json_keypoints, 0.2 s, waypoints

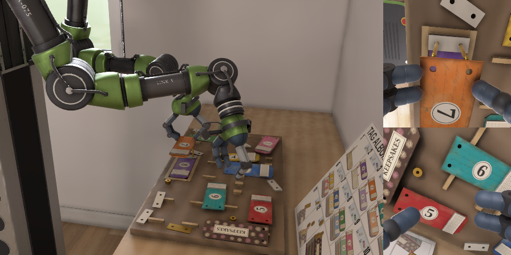R 563 -90 130, 0 0 -100, -59 81 0, 50, tips 0 -34 131, 12 33 132, -12 33 132. L 396 156 97, 1 -1 -100, 100 1 1, 45, tips 0 32 129, 12 -30 130, -12 -30 130. Base. Camera 638 -930 583, -19 91 -37, 98 21 1
{"right": {"points": [562.9, -90.8, 250.2, 583.5, -118.7, 130.1, 541.9, -62.1, 130.4], "thumb": [0.0, -34.1, 130.8], "index": [11.5, 33.3, 132.5], "middle": [-11.5, 33.1, 132.4]}, "left": {"points": [394.0, 156.7, 217.2, 427.9, 155.8, 97.6, 363.1, 155.5, 96.8], "thumb": [0.0, 31.6, 129.4], "index": [11.5, -30.3, 130.4], "middle": [-11.5, -30.3, 130.5]}, "base": [0.0, 0.0, 0.000]}

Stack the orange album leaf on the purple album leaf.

{"right": {"points": [562.8, -90.9, 250.3, 583.4, -118.6, 130.1, 541.8, -62.0, 130.4], "thumb": [0.0, -34.4, 130.9], "index": [11.5, 33.6, 132.5], "middle": [-11.5, 32.9, 132.2]}, "left": {"points": [393.5, 162.2, 213.6, 419.9, 161.4, 93.9, 370.0, 161.1, 93.3], "thumb": [0.0, 15.7, 122.4], "index": [11.5, -18.3, 126.4], "middle": [-11.5, -18.3, 126.5]}, "base": [0.2, 0.2, 0.000]}
